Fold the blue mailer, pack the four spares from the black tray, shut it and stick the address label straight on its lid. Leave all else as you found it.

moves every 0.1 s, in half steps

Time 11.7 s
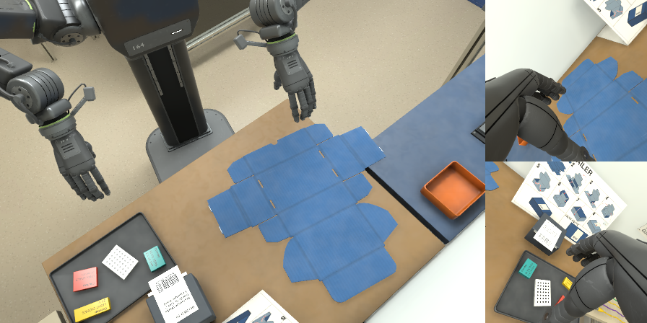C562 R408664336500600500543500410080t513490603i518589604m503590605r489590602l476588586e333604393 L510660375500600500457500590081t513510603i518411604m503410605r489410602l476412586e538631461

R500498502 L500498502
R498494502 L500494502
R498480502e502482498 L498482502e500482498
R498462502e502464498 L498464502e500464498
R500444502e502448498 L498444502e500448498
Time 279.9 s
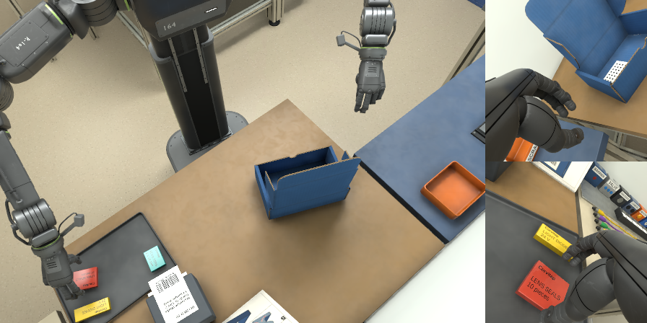C562 R379722294501600500521500402065t512500604i520578605m505579606r492534555l481534549e349639376 L560693395498599483510517598022t513478604i520443605m506443606r492466555l482467550e569637498

R500502502
hold
hold
hold
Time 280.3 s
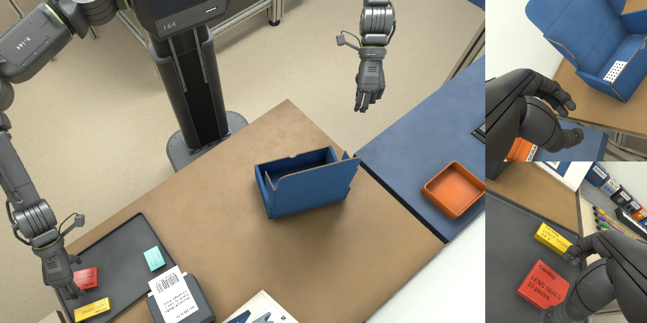C562 R379722294500600500521500402065t512500604i520578605m505579606r492534555l481534549e349640376 L560693396498599483510517598022t513478604i520443605m506443606r492466555l482467550e569637498

hold
R500498504
hold
hold
hold
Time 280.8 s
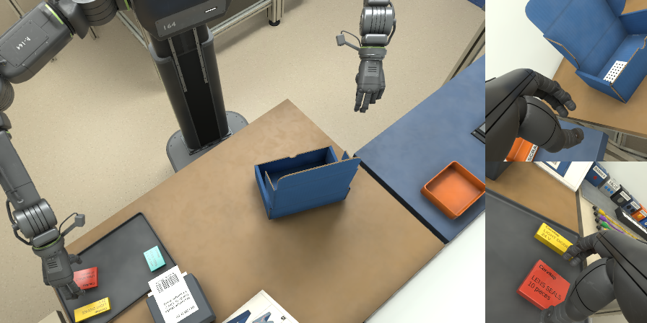C562 R379722294500600500521500402065t512500604i520578605m505579606r492534555l481534549e349640376 L560693396498599483510517598022t513478604i520443605m506443606r492466555l482467550e569637498

R502516502t500503500i500498500m500497499l501499501
R502532502t501510500i500496500m500496499r500500499l501499500
R502540502t500502500i500498500m500499500r500499500l501499501
R502534502t500509500i500495500m500495500r500500499l501500500
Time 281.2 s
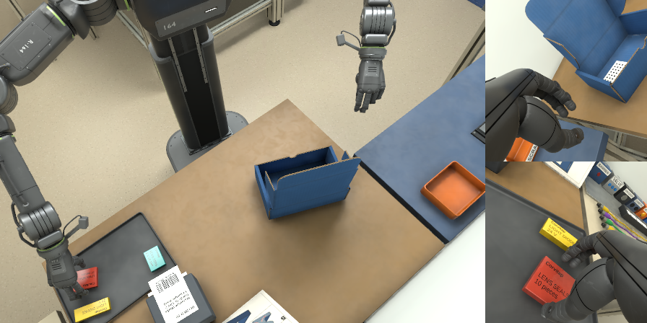C562 R379727294500600500521500402057t513506605i520575605m505576605r492534555l482533550e351641375 L560693396498599483510517598022t513478604i520443605m506443606r492466555l482467550e569637498

R500522502t500497500i500501500m501500500r500500501l500500501
Rt500497500i500501500
R498504502i500502500m500502500
hold
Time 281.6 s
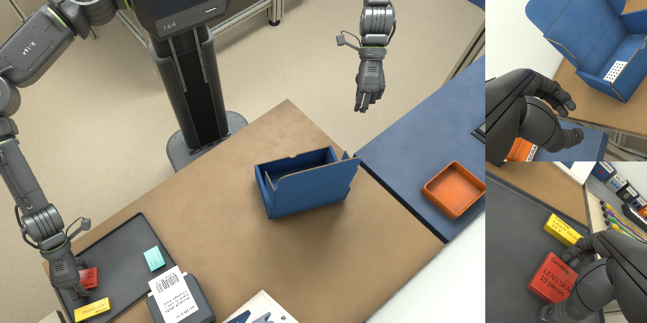C562 R379729294500600500521500402059t513504605i520576605m505575605r492534556l482533550e352643374 L560693396498599483510517598022t513478604i520443605m506443606r492466555l482467550e569637498

hold
R500498502
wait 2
Rt500505500i500495500m500494500
Rt500511500i500489500m500489500
Rt500512500i500488500m500488500
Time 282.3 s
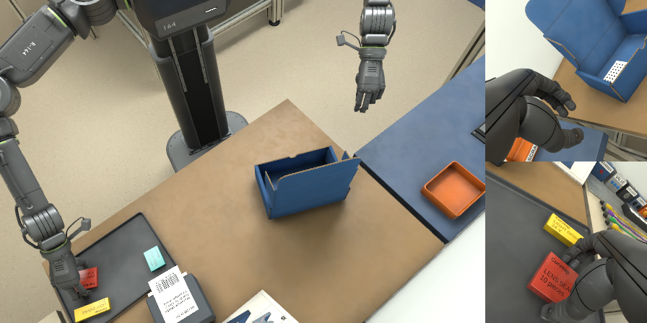C562 R379729294500600500521500402051t513507605i520571605m505571605r492534556l482533551e352643374 L560693396498599483510517598022t513478604i520443605m506443606r492466555l482467550e569637498

Rt500511500i500489500m500490500
Rt500504500i500499500m500499500r500500499l500500499
Rt501513498i499497499m500496498r500500498l500500498
Rt502522497i499494499m500493498r500500497l501500498
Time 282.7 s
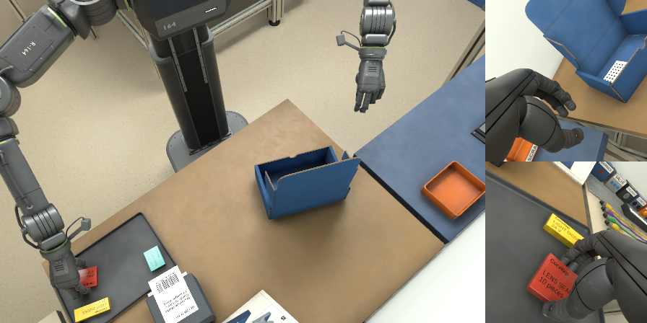C562 R379729294500600500521500402046t513509605i520568606m505568606r492534555l482533550e352643374 L560693396498599483510517598022t513478604i520443605m506443606r492466555l482467550e569637498

Rt502522496i499491498m500491497l501500498
R500484502t501522496i499488498m500488497r500500498l501500498
R500460502m500487497r500500498
R500428504496500500500r500500498l500500498
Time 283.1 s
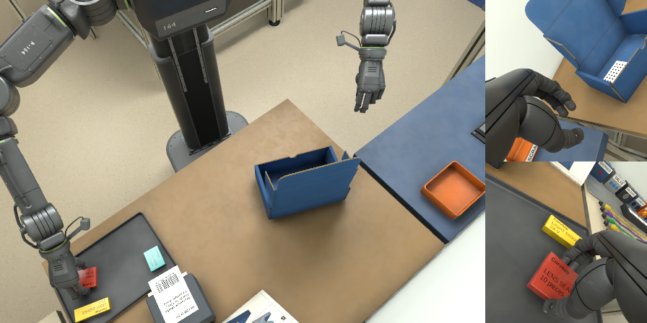C562 R379727294500600500521500402044t513511605i520568605m505567605r492534553l483533547e351642375 L560693396498599483510517598022t513478604i520443605m506443606r492466555l482467550e569637498

R502400506492500498500r500500498l500500498
R521392517490498496500
R550402536490494496500m499489498r500500498l500501498
R580430555492492496500
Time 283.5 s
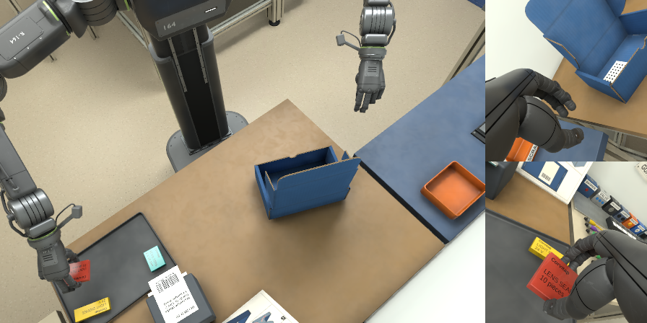C562 R382711296501600495522495403044t513510605i520567605m505567605r492534550l482533545e344637380 L560693396498599483510517598022t513478604i520443605m506443606r492466555l482467550e569637498

R601458568494488498500
R611478573496488498500r500501498l500501499
R615490577498486498500
R617494579498486498500e513498483
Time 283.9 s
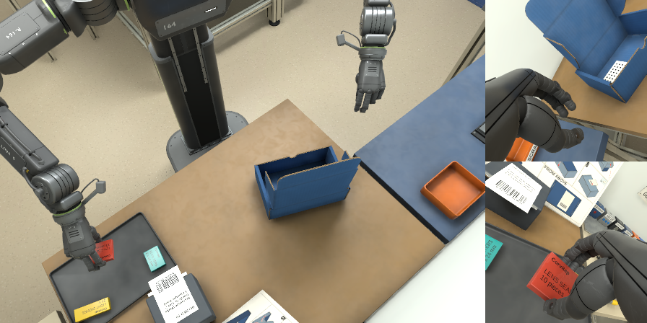C562 R399706306502600492528492404044t513510605i519567605m505567605r492534548l482534544e342636382 L560693396498599483510517598022t513478604i520443605m506443606r492466555l482467550e569637498

R617494579498486498500e521500477
R617494579498486498500
R615494579500486498500r500501499l500501499
R615494579500486498500
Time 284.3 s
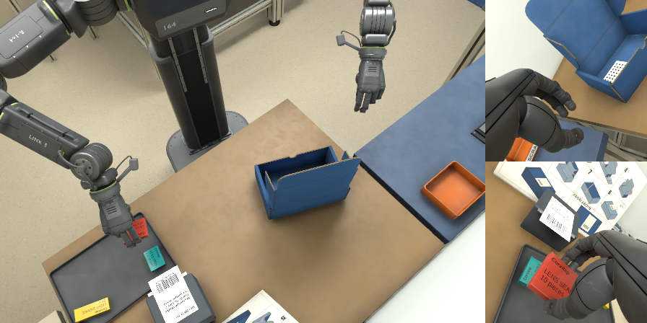C562 R418705319503600491535490407044t513510605i519567605m505567605r492535548l482535543e346636378 L560693396498599483510517598022t513478604i520443605m506443606r492466555l482467550e569637498

R615494577500486498500
R615494577498488498500
R615494577498488498500e568518451
R615494579498488498500e574518451
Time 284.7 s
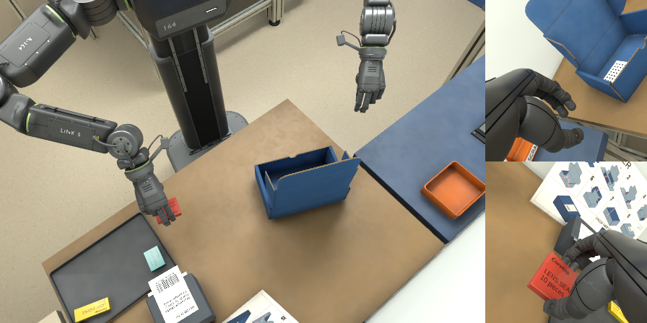C562 R437704331505599490541489410044t513511605i519567605m505567605r492535547l482535543e355639371 L560693396498599483510517598022t513478604i520443605m506443606r492466555l482467550e569637498

R613494579498486498500e584514451
R613494577498486498500
R613494577498486498500
R615494577500486498500
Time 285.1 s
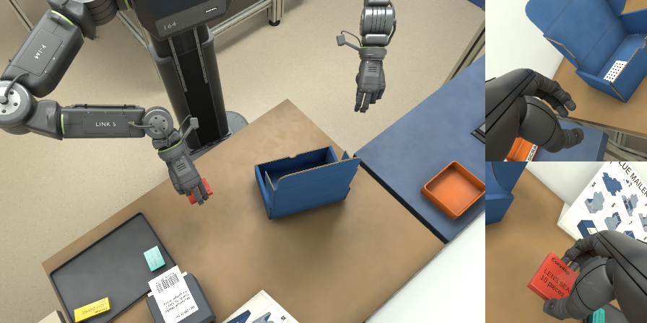C562 R456704343506599489548488413044t513511605i519567605m505567605r492535547l482535543e369642364 L560693396498599483510517598022t513478604i520443605m506443606r492466555l482467550e569637498

R615494579500486498500e615520465
R615494577498486498500
R615494575498486498500
R619496567498486498500t500522496i500489499m500488497r499501500e632508487
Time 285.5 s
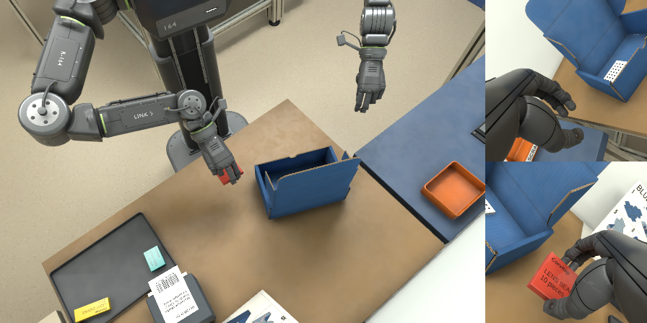C562 R476703356508599489554487417044t513511605i519567605m505567605r492535547l482535543e388646359 L560693396498599483510517598022t513478604i520443605m506443606r492466555l482467550e569637498

R623498559500486498500e642476490
R628500543500486500500e646462498
R631502527500488500500e639474510
R624506497502496502500e619492519
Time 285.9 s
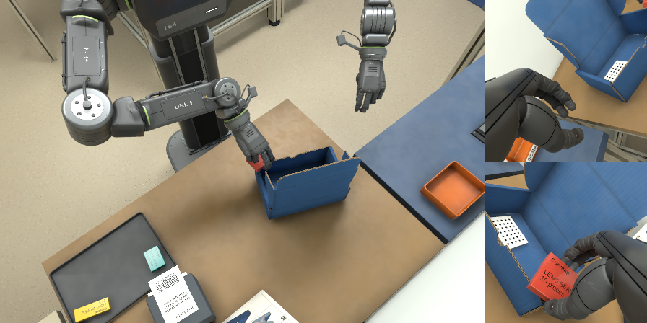C562 R497703363508599490560487421044t512510605i520567605m505567605r491536547l482535543e411643358 L560693396498599483510517598022t513478604i520443605m506443606r492466555l482467550e569637498

R608514460506508504500e599502524
R578516445508514504500
R544510456
hold
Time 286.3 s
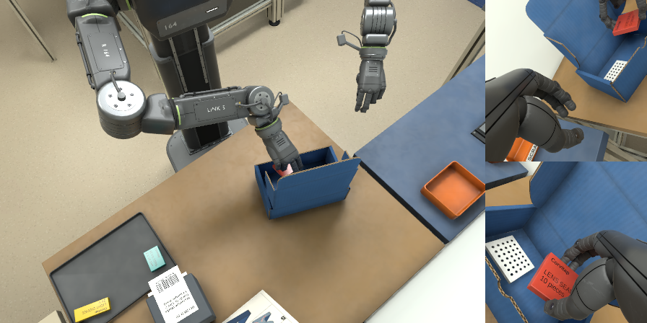C562 R512706357505600493557492418044t512510605i520567605m505567605r491536547l482535543e425643361 L561694396498599483510517598022t513478604i520443605m506443606r492466555l482467550e569637498

hold
hold
hold
hold
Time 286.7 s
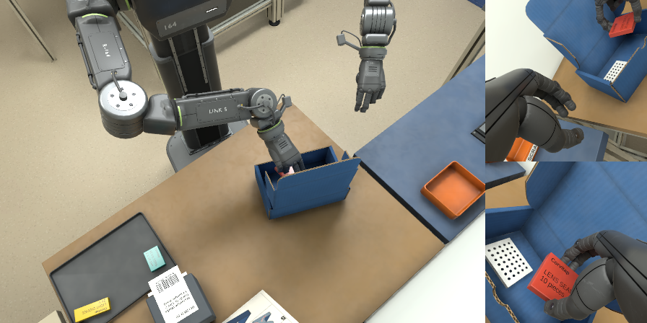C562 R513706356505600493556491418044t512510605i520567605m505567605r491536547l482535543e425643361 L560693396498599483510517598022t513478604i520443605m506443606r492466555l482467550e569637498

hold
R496500498
R494500496t502522496i499489499
hold
hold
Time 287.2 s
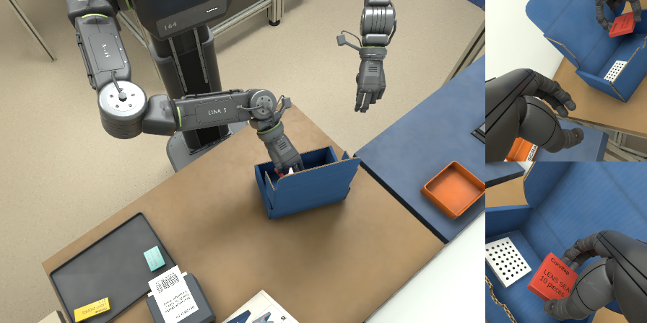C562 R512706356505600493556491418044t512510605i520567605m505567605r491536547l482535543e425643361 L560693396498599483510517598022t513478604i520443605m506443606r492466555l482467550e569637498

hold
hold
R500524494506512504500
R503550486512522508500
R505574482512532509500
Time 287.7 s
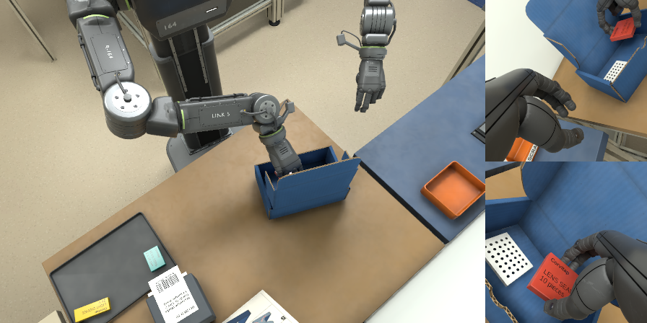C562 R513711354502600497550496414044t512510605i520567605m505567605r491536547l482535543e426645362 L560693396498599483510517598022t513478604i520443605m506443606r492466555l482467550e569637498

R505582484510536506500
R502584488506538504500e543550534
R500580492502538500500
R498566496500530500500
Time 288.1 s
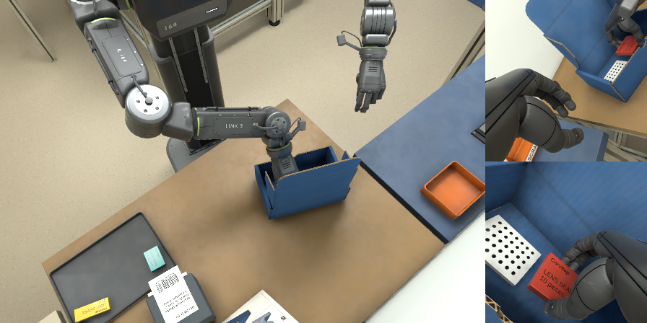C562 R513725352500600501532501405044t512510605i520567605m505567605r491536547l482535543e433654367 L560693396498599483510517598022t513478604i520443605m506443606r492466555l482467550e569638498

R498548500498522500500
R498528500
Rt503522496
hold
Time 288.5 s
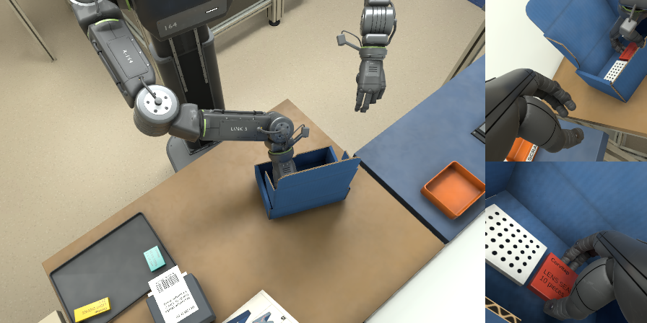C562 R513730352500600500525500403044t513510605i520567605m505567605r491536547l482535543e436658371 L560693396498599483510517598022t513478604i520443605m506443606r492466555l482467550e569638498

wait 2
R498502502
R498504502
R498508502
R498498500
hold
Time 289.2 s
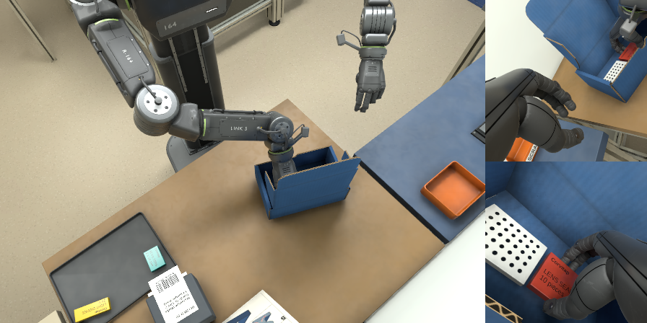C562 R513730352500600500525500403044t513510605i520567605m505567605r491536547l482535543e436658371 L560693396498599483510517598022t513478604i520443605m506443606r492466555l482467550e569638498

hold
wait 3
R496500502t500519497i499490499m500490498
Rt500508499i499496499m500496499
Rt500499500i500501500m500501500
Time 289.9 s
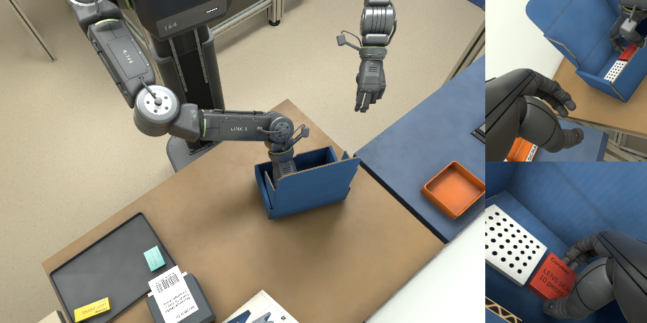C562 R514730352500600500525500403045t513510605i520567605m505567605r491536547l482535543e436658371 L560693396498599483510517598022t513478604i520443605m506443606r492466555l482467550e569638498

Rt500499500
Rt500499500i500502500m500502500
Rt500499500i500502500m500502500
Rt500498500i500503500m500503500
R498498500t500498500i500503500m500503500
R498496500m500503500
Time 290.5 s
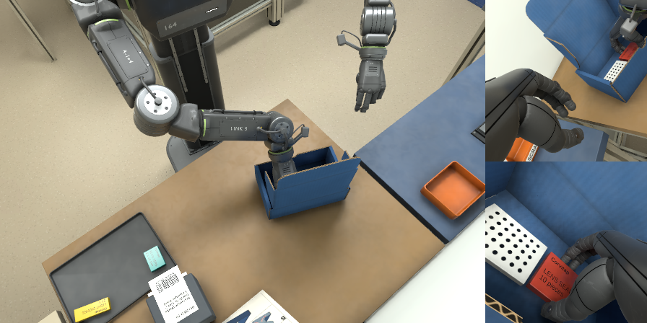C562 R513730352500600500525500403052t514506605i520572605m505571605r491536547l482535543e436658371 L560693396498599483510517598022t513478604i520443605m506443606r492466555l482467550e569638498

R498492500i500502500
R498486502i501500500r500499501l500499501
R496458502500498498500t500501500i500499500m500499500r500500503l500500502
R496426504500494498500t499501500m500499500r500498505l500499503
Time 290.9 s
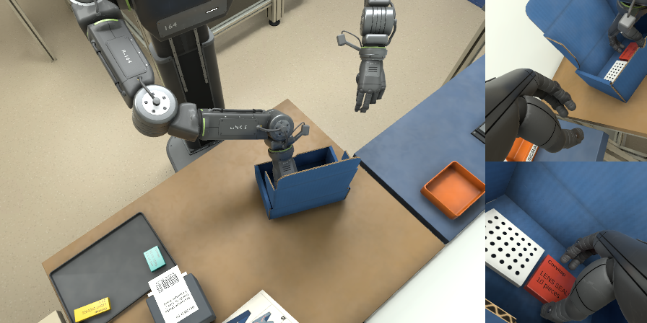C562 R514726352500600500525500403053t513506605i520572605m505572605r491536549l481535544e436657370 L560693396498599483510517598022t513478604i520443605m506443606r492466555l482467550e569638498

R494402506500486498500r500499503l501498505
R492398510498480498500r501498504e475432467
R491414514494470496500l500500502e477428469
R491438518492462496500l500500501e475432473
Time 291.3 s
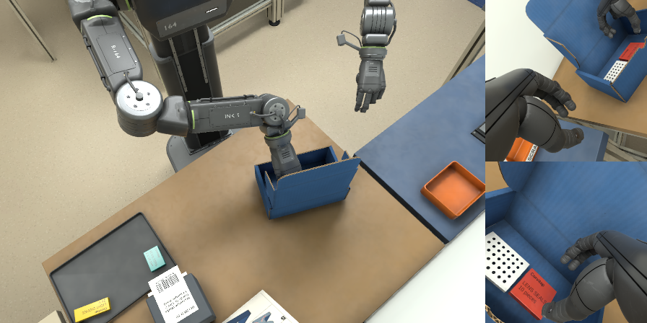C562 R513711354502600498537497407052t513507605i520572605m505571605r492533553l482533548e431648365 L560693396498599483510517598022t513478604i520443605m506443606r492466555l482467550e569637498

R487458527490456494500r500500502l500500501
R479468535488456494500l501499502
R458470548488460492500
R428474557490468492500l500500501
